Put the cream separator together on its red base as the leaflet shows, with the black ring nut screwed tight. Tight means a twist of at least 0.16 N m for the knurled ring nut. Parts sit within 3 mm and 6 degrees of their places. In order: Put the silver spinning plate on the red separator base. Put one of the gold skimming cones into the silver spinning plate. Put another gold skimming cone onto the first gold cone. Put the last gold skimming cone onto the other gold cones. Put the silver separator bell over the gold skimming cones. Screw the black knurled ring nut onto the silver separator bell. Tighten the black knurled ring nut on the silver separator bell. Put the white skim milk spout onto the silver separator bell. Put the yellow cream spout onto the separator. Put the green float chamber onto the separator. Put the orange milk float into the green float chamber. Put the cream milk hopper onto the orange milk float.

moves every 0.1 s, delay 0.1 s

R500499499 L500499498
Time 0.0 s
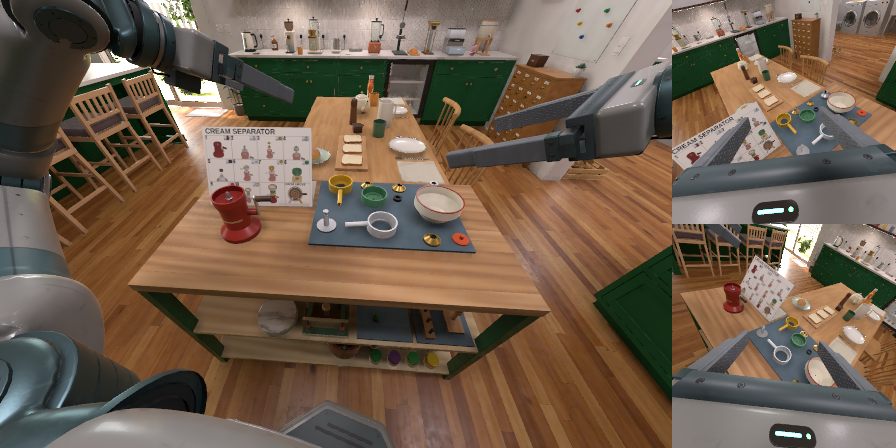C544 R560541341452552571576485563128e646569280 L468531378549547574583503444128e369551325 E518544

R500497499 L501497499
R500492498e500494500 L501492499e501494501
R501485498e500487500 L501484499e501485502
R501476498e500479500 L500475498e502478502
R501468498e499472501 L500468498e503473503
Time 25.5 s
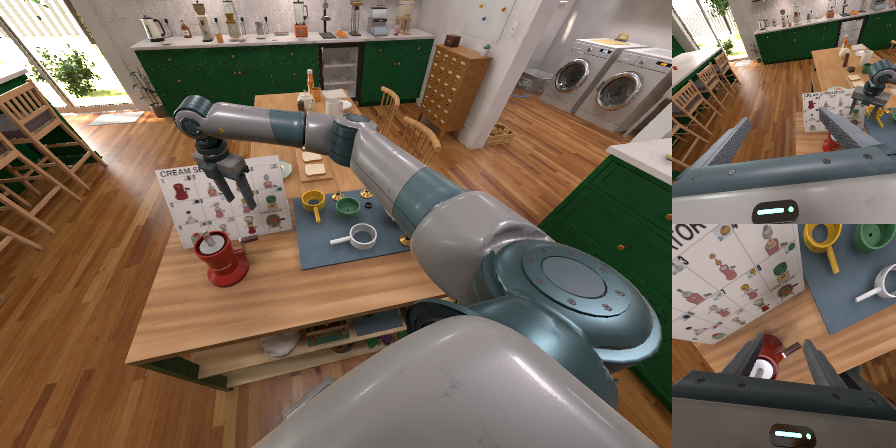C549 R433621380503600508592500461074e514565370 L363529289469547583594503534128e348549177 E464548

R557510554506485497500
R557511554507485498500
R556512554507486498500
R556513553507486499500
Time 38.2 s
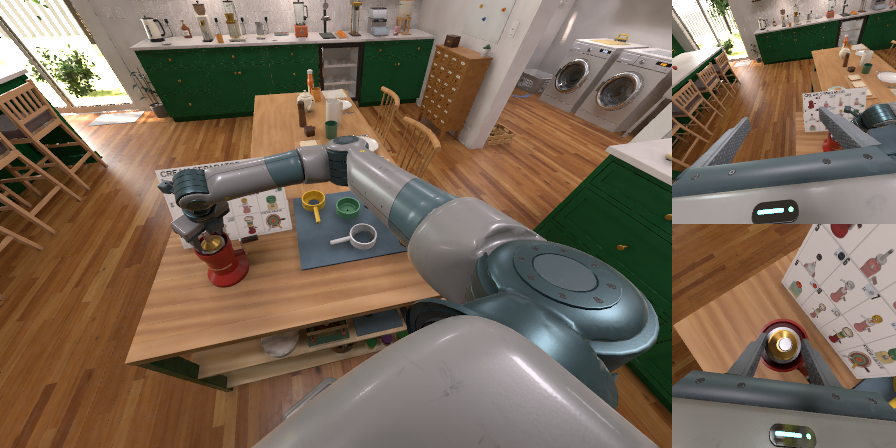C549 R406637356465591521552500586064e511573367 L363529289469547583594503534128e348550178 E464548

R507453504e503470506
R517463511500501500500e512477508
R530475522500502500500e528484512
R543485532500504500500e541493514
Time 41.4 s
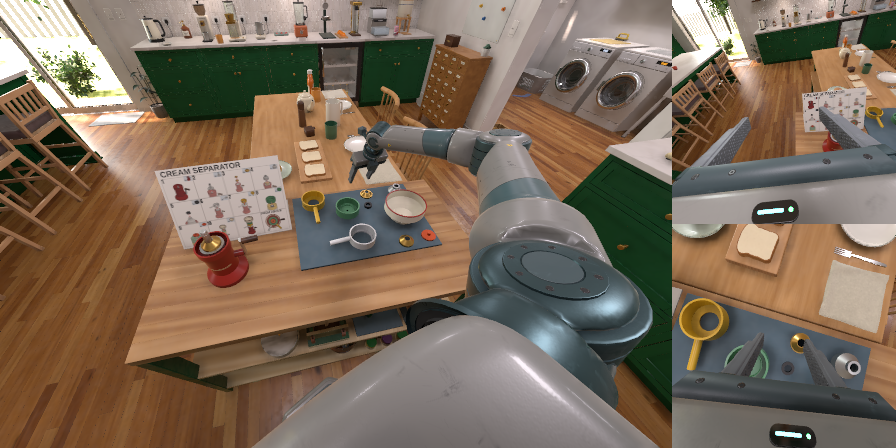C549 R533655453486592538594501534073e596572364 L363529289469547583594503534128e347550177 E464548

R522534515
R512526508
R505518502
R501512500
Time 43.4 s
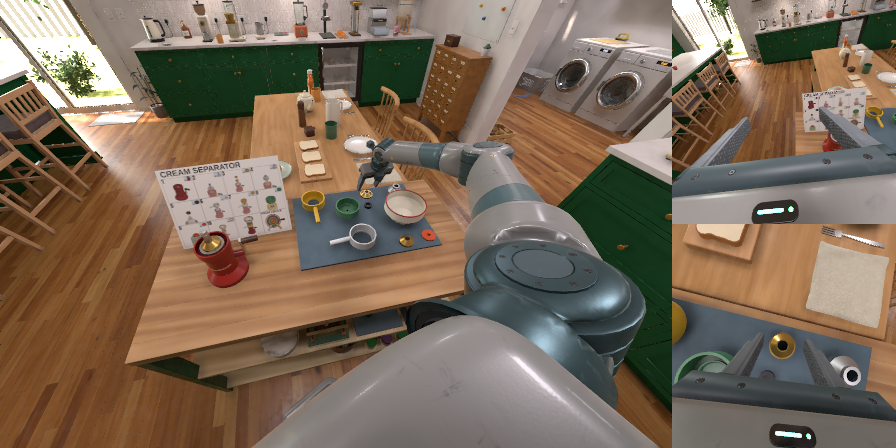C549 R540669458488591539595500531073e592578365 L363529289469547583594503534128e347550177 E464548

R499520498
R499523498
R499521498
R500516498
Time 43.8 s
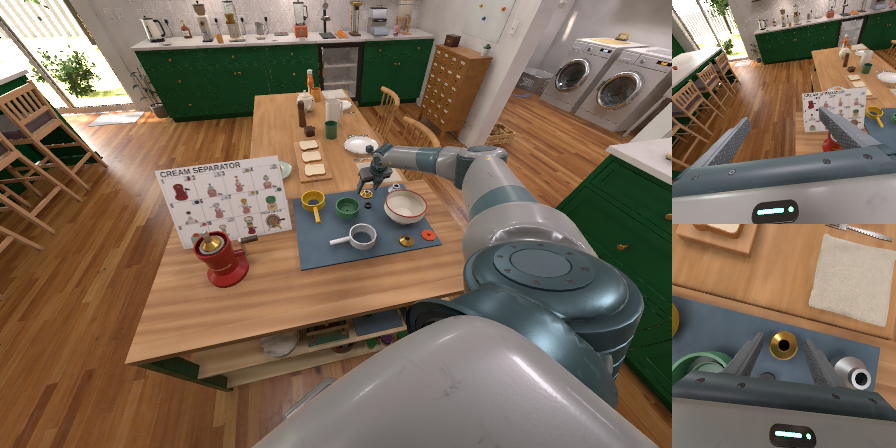C549 R539675458488591539595500531073e591580365 L363529289469547583594503534128e347550177 E464548

hold
hold
hold
hold
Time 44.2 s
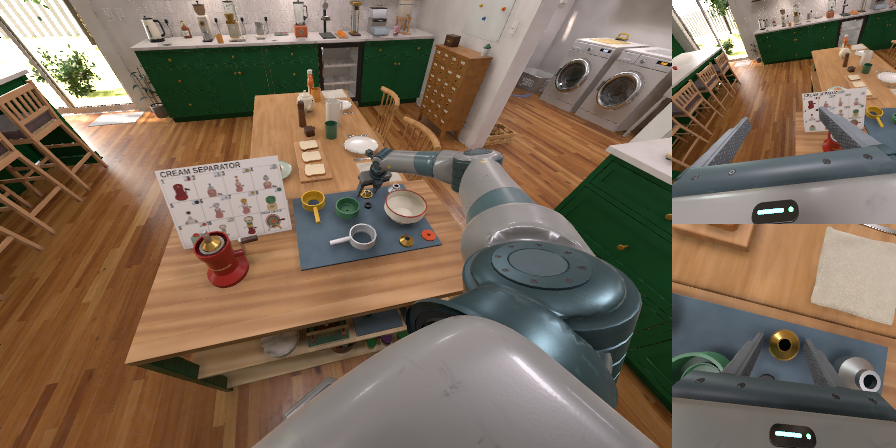C549 R539678458488591539595500531073e589583365 L363529289469547583594503534128e347550177 E464548

R499499499500500500460
R500499499500500500460
R500499499500500500460
R500499499500500500490
R500499499500500500490
R500499499500500500490
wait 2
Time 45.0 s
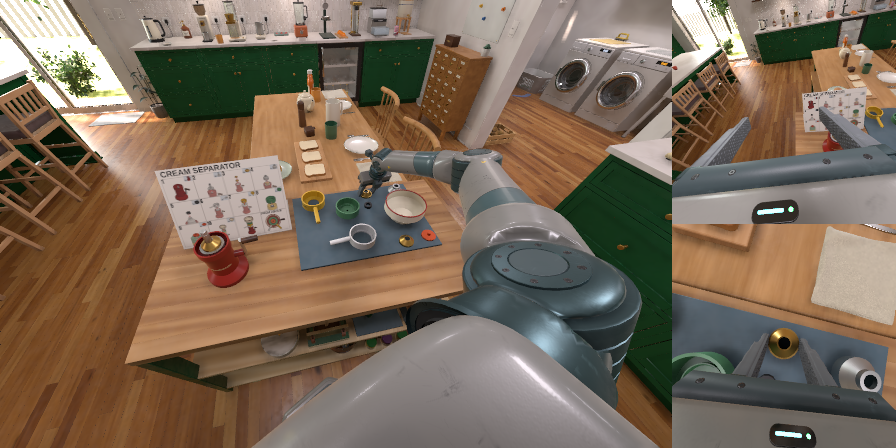C549 R539678458488591539595500531056e589583365 L363529289469547583594503534128e347550177 E464548

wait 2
R500488499
R499477498
R493459494500499501500
R486446488500498501500
R475440480500496500500
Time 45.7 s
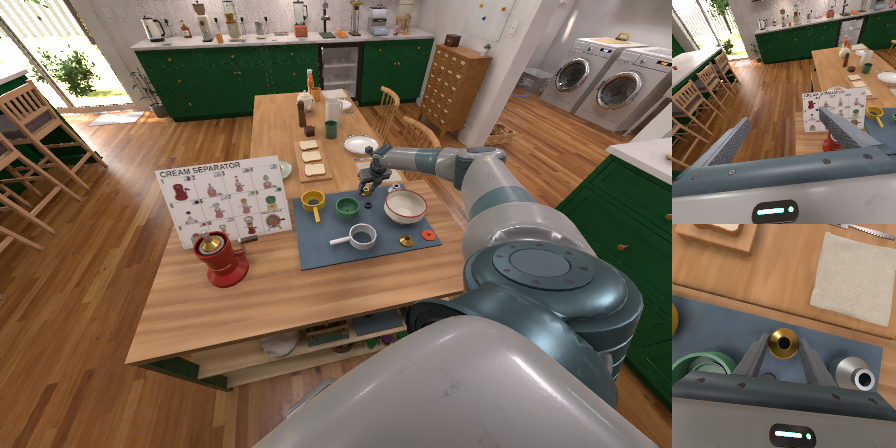C549 R538671457487591539595500531056e593578364 L363529289469547583594503534128e347550177 E464548

R465440472500494500500
R456446466500492500500e506477502
R451451462500491500500
R447457458499490500500
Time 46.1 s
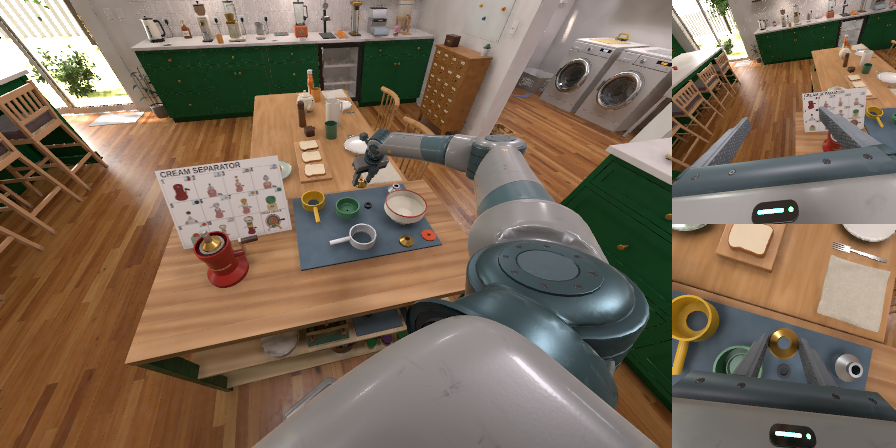C549 R529655451485591539593500536056e596573364 L363529289469547583594503534128e347550177 E464548

R445461456499490500500
R443466455499489500500
R442469454500489500500
R441471454500490500500
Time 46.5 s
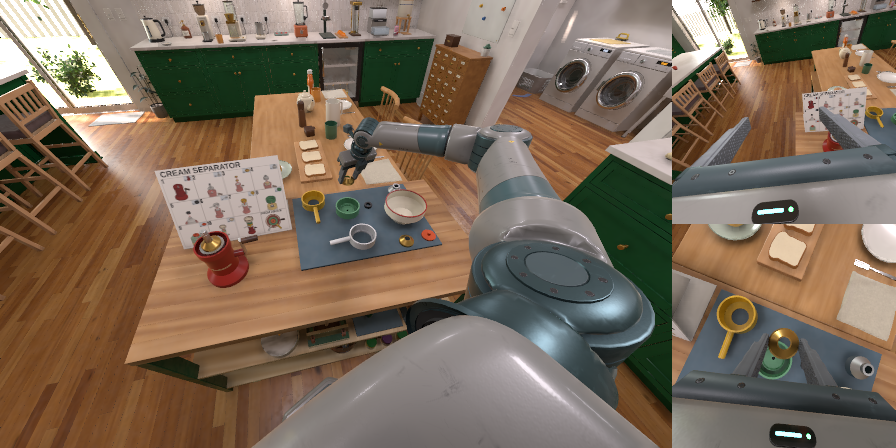C549 R513643438482591537589500545056e595568365 L363529289469547583594503534128e347550177 E464548

R440473453500490500500e473495512
R440475452499490500500e469495513
R439477452499490500500e467495513
R439478452499490500500e463497513
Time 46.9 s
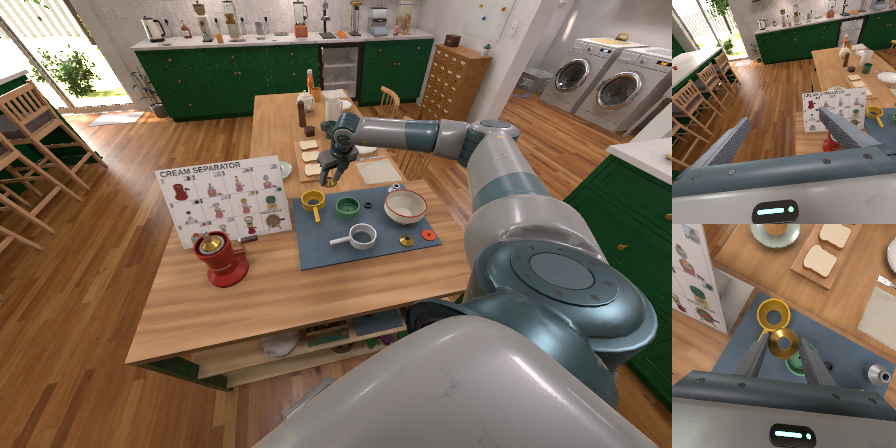C549 R492634422478591534583499556056e586566370 L363529289469547583594503534128e347550177 E464548

R439480452500490501500e459496513
R439481452500490501500e456499512
R439482452500490500500e454499511
R440483451500490500500e450499510
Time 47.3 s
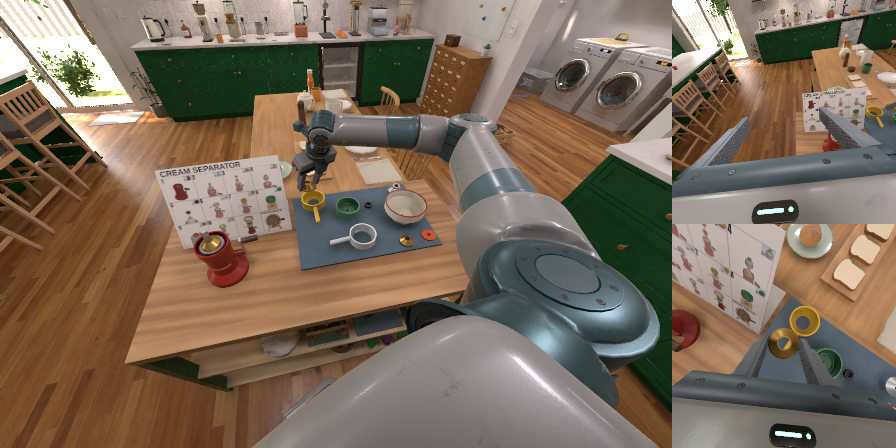C549 R473628408474591531577500564056e574565373 L363529289469547583594503534128e348549177 E464548

R439484451500490500500e447498509
R439485451500490500500e443498507
R439486451500490500500e441498505
R439487451500490501500e441496503
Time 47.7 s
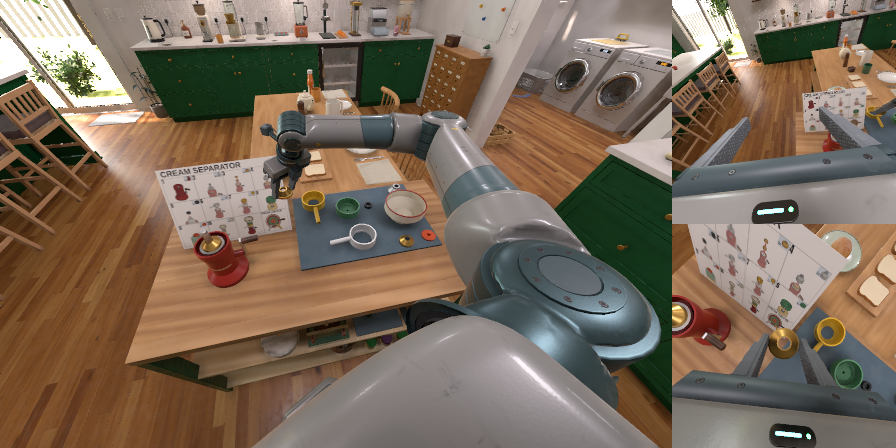C549 R455624393471591529569500572056e557565376 L363529289469547583594503534128e348550177 E464548

R439488451500490501500
R439489451500490501500
R439489451500489500500
R438491450500490500500
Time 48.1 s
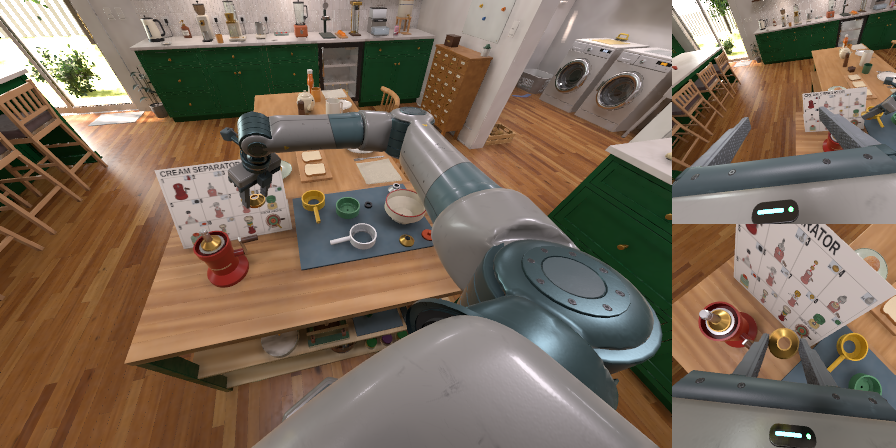C549 R435620378468591525561500579056e539563376 L363529289469547583594503534128e348549178 E464548

R439492451500491501500
R442494453500493501500
R448496458500494501500
R458498466
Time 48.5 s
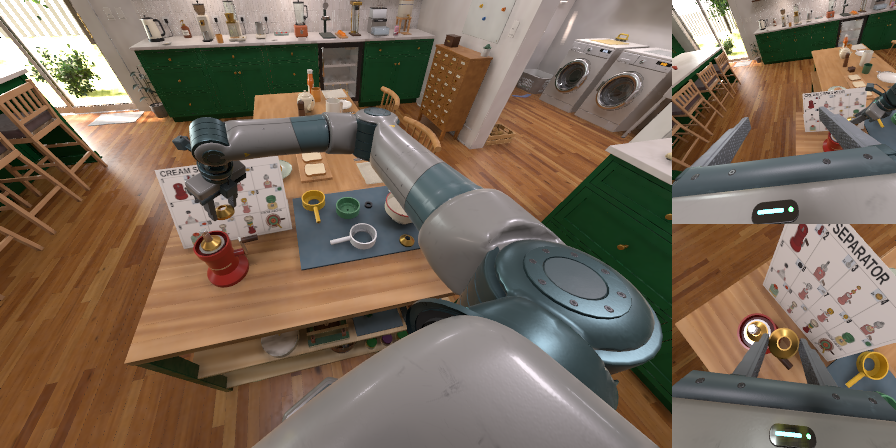C549 R417618364466591522554500584056e519563372 L363529289469547583594503534128e348549178 E464548

R470501475e466500488
R482504485e479501492
R492506492
R498507497
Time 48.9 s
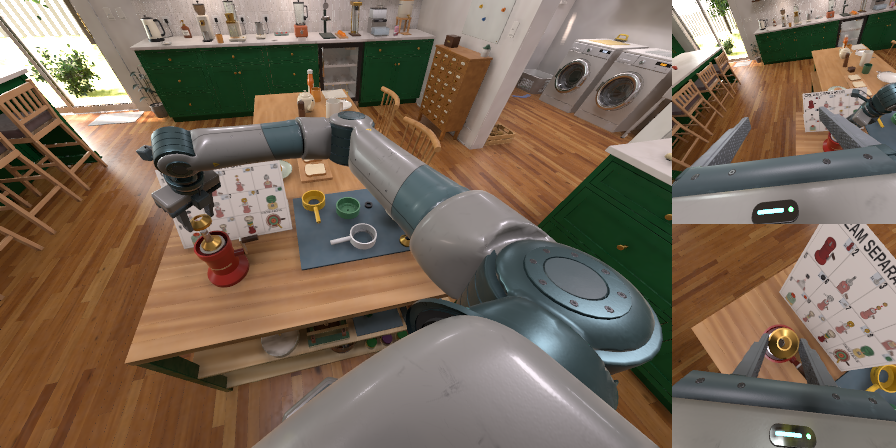C549 R407618357465591521552500586056e512563369 L363529289469547583594503534128e348549178 E464548

R501506499
hold
hold
R502500499
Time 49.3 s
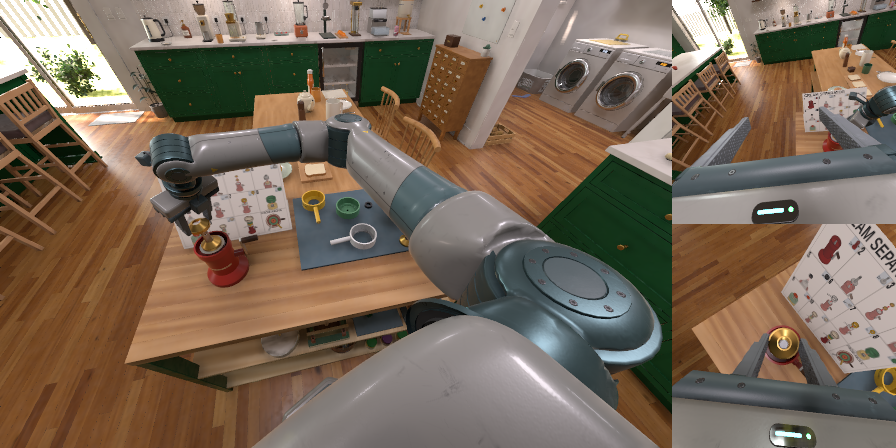C549 R406621356465591521552500586056e511564369 L363529289469547583594503534128e348549178 E464548

hold
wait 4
R502499501
hold
hold
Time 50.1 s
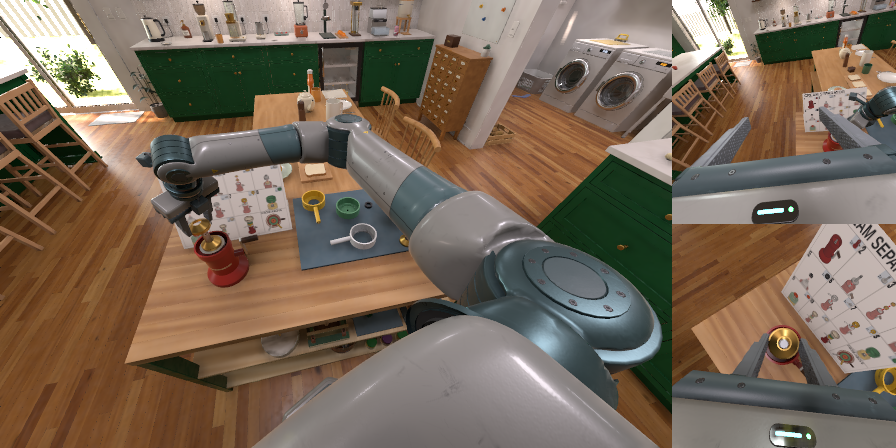C549 R406621356465591521552500586056e511565369 L363529289469547583594503534128e348549178 E464548

hold
hold
R502507500
R503516500
R503529500
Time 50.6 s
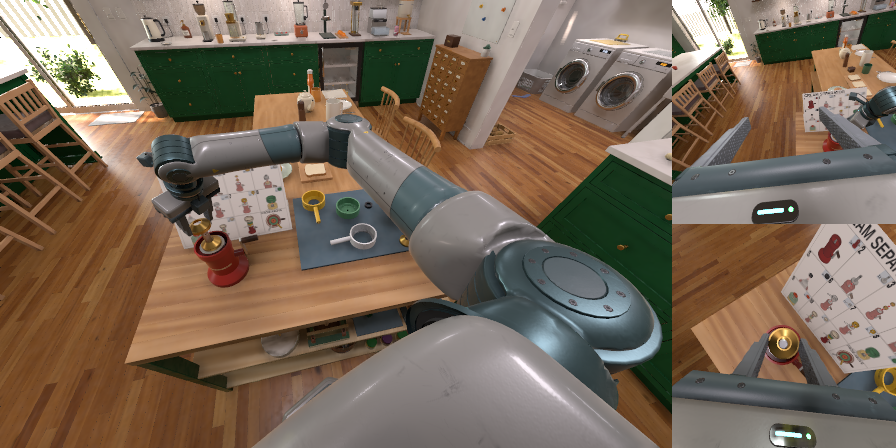C549 R406621356465591521552500586056e511565369 L363529289469547583594503534128e348549178 E464548

R502537500
R502539499
R502535499
R502526499
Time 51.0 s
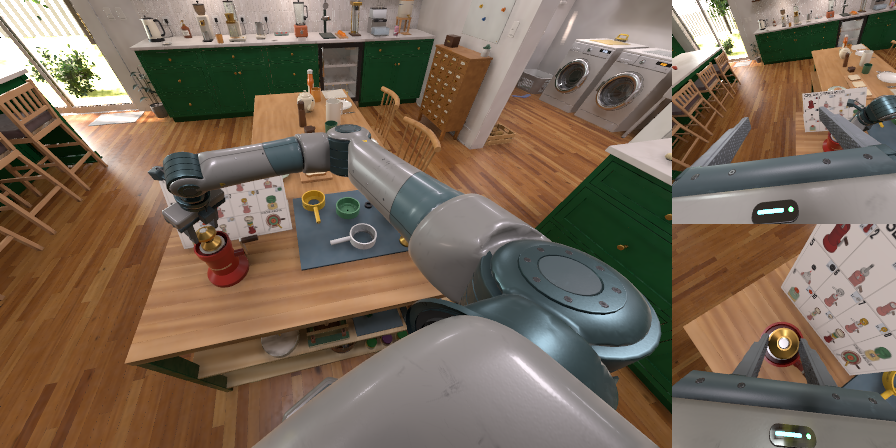C549 R407633356465591521552500586056e512573368 L363529289469547583594503534128e348549178 E464548

R502518499
R501510500
hold
hold
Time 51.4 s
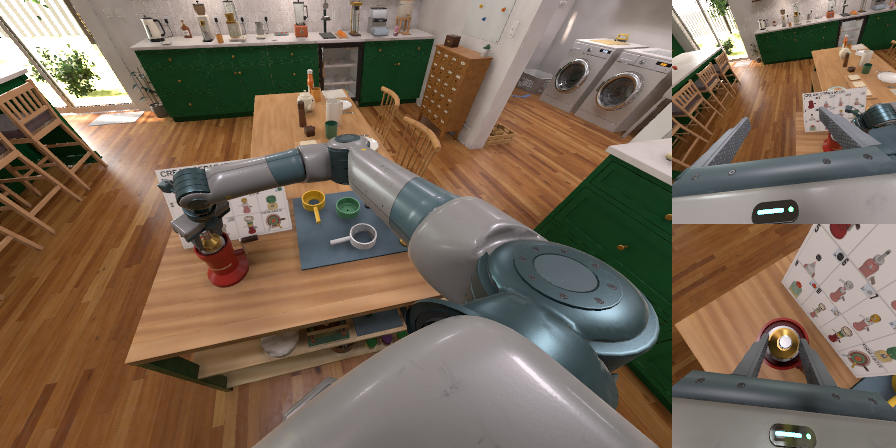C549 R407639356465591521552500586056e512575367 L363529289469547583594503534128e348549178 E464548

hold
hold
hold
R502500499500500500510
R502500499500500500509
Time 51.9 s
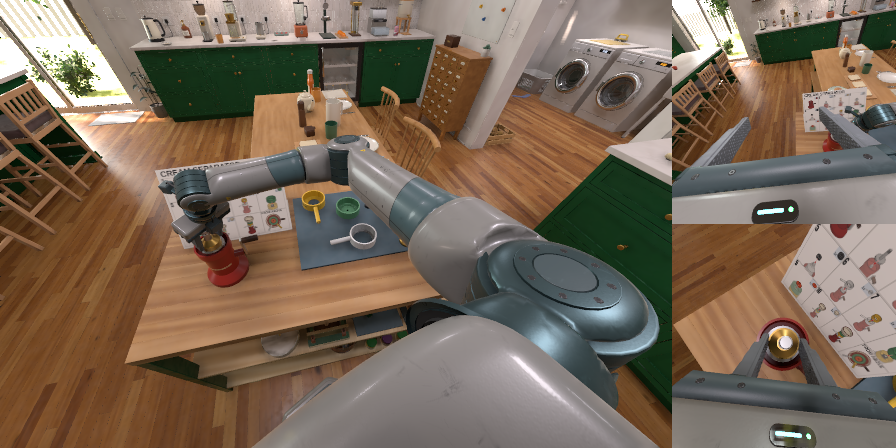C549 R407639356465591521552500586066e512576367 L363529289469547583594503534128e348549178 E464548

hold
hold
R501493500
R501484500
R501471500
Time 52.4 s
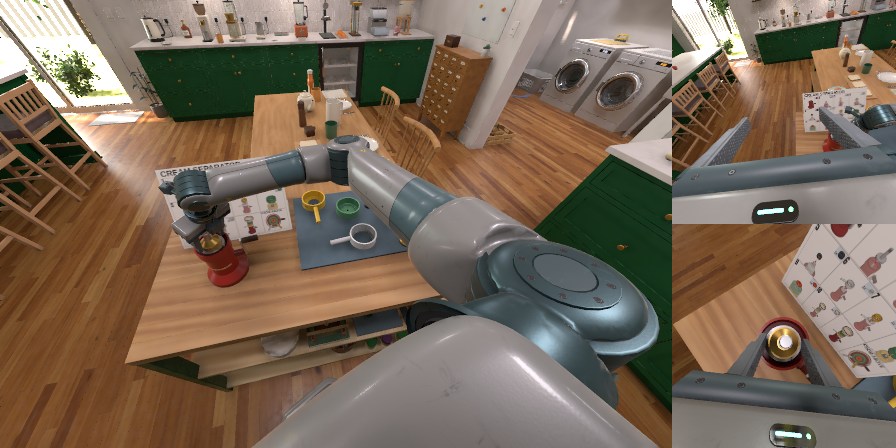C549 R407639356465591521552500586065e512575367 L363529289469547583594503534128e348549178 E464548

R502458500
R505453501
R512457502e505473506
R525468507500502500500
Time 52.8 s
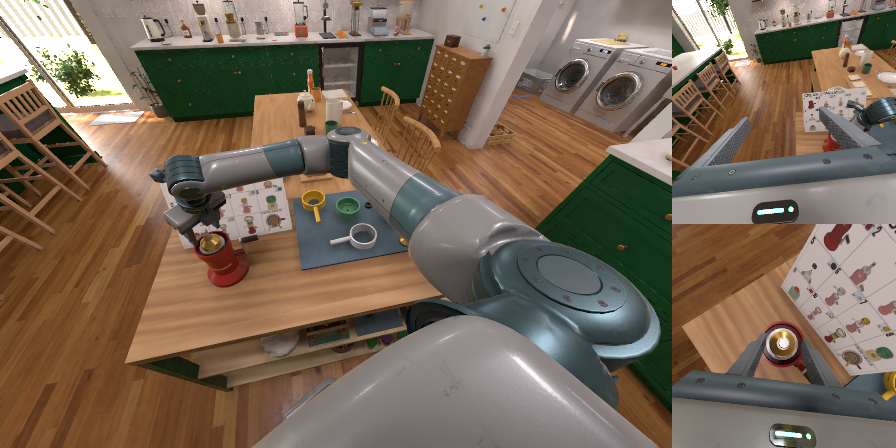C549 R407627356465591521552500586065e512568369 L363529289469547583594503534128e348549178 E464548

R541480514499505499500
R555489520499508499500
R566495525499512499500
R571499527499514499509
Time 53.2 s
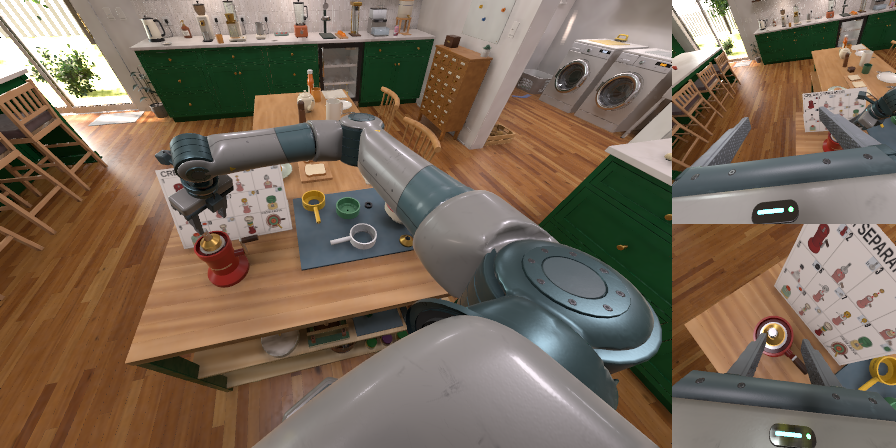C549 R419621360466591523556500583065e525565373 L363529289469547583594503534128e348550178 E464548

R573503527499516499500
R573505527499517498500e561501508
R574507526499518498500e560500505
R575507525499518498500e560499502
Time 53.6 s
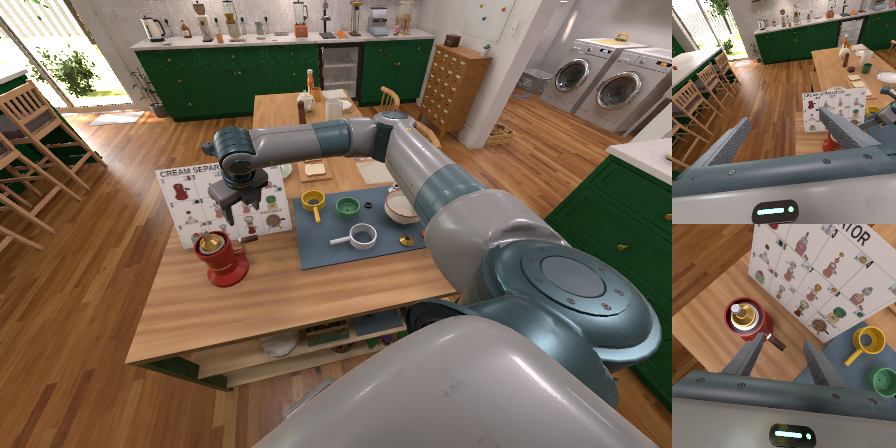C549 R438622368470592526567500574074e539565376 L363529289469547583594503534128e348550177 E464548

R575509524498518498500e561502499
R575510523498518498500e561503496
R576511521498518499500e563501493
R576512519498518499500
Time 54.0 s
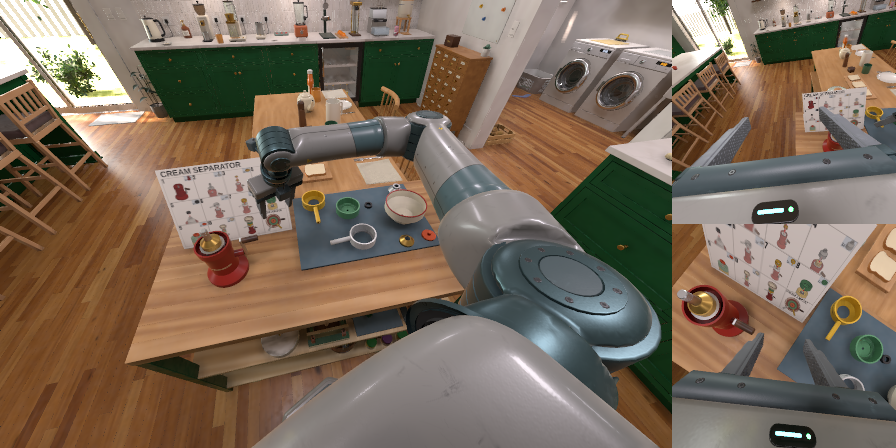C549 R463625376478593530582500558074e563566375 L363529289469547583594503534128e348550177 E464548

R576512518499518499500
R576513516499518499500
R576514514499518499500
R576515512498518499500
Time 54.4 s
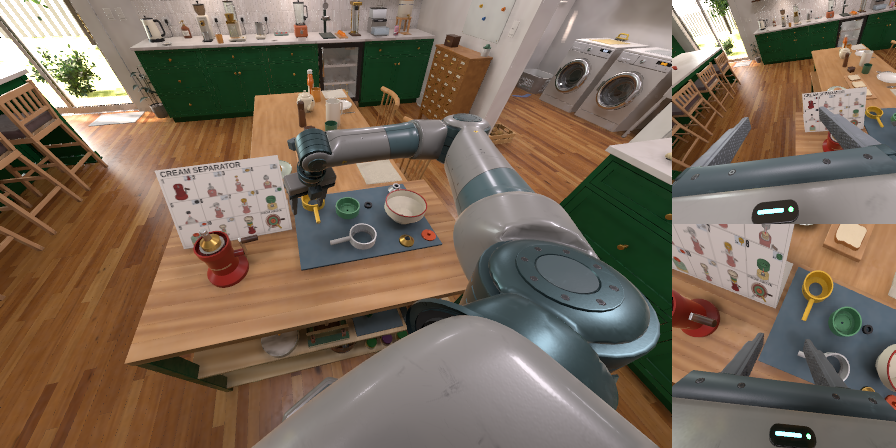C549 R483628382484593532590501543074e578566372 L363529289469547583594503534128e348550177 E464548

R576515511498518499500
R576516509498518499500
R576517507498518499500e555493471
R576518505499518499500e553491469
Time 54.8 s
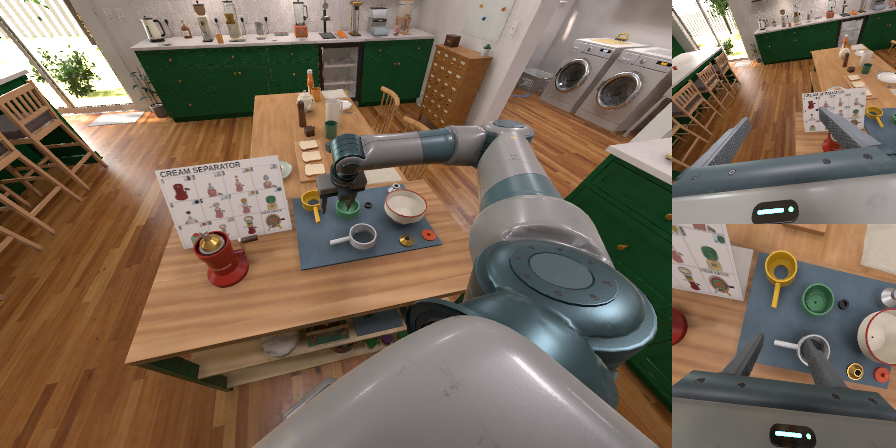C549 R506633385491594533597501525074e598566365 L363529289469547583594503534128e347550177 E464548

R575520504499518499500
R575521503499518499500
R575522502498518499500
R574524501498518500500
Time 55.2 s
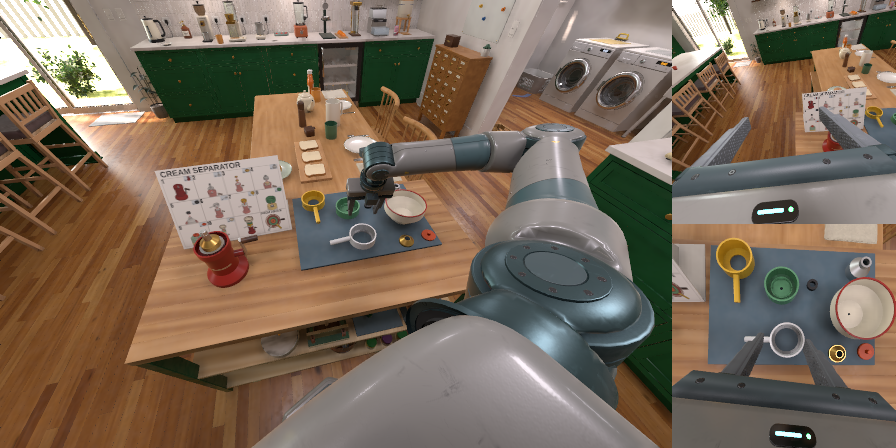C549 R529639387498594533600500506074e614563355 L363529289469547583594503534128e347550177 E464548

R574526500498518500500
R572529499499517500500
R570533499499517500500
R564536499499514500500
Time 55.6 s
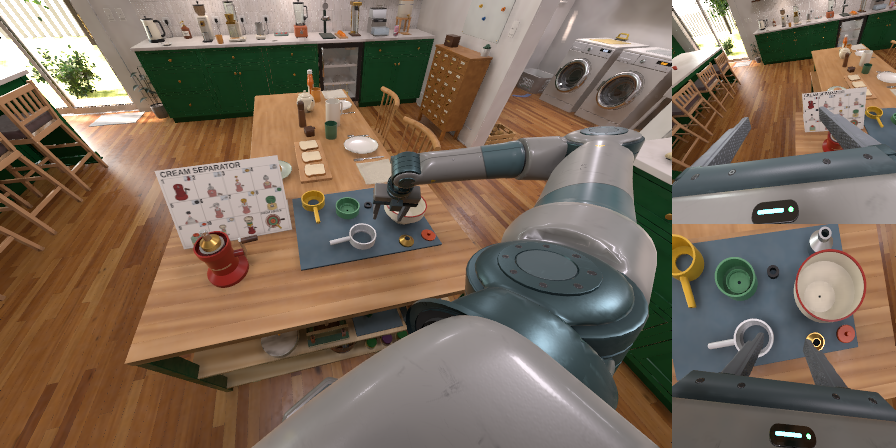C549 R551648388504595531599500487074e627560343 L363529289469547583594503534128e347550178 E464548

R555540500499511500500
R542539500499507500500
R527534500500504500500
R515526500
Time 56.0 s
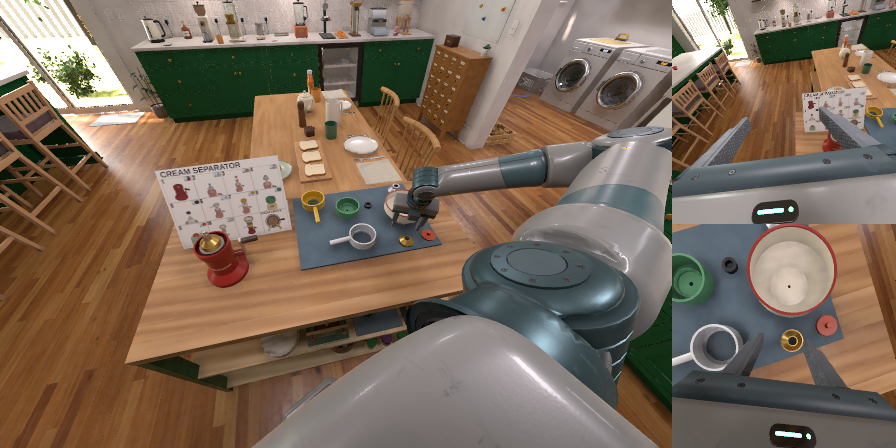C549 R570661388508596528596500474074e633557336 L363529290469547583594503534128e347550178 E464548

R507518500
R503512499
R501507499
R500505499
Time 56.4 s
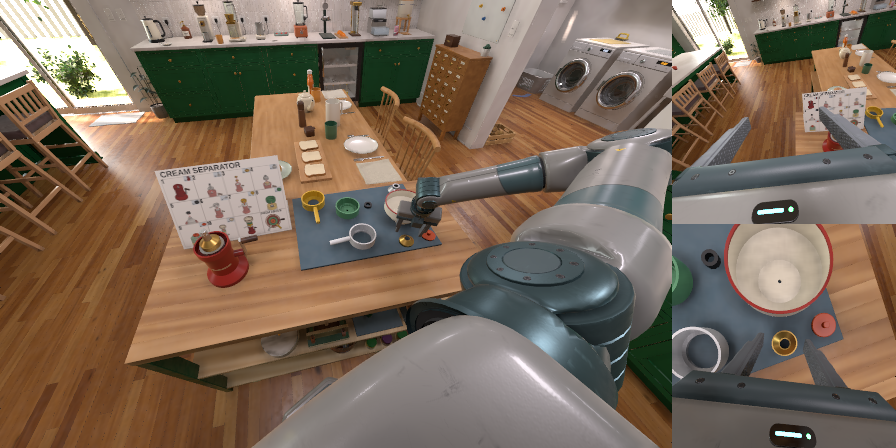C549 R573667388508595529596500473074e633558337 L363529290469547583594503534128e347550178 E464548

R500503499
hold
hold
hold
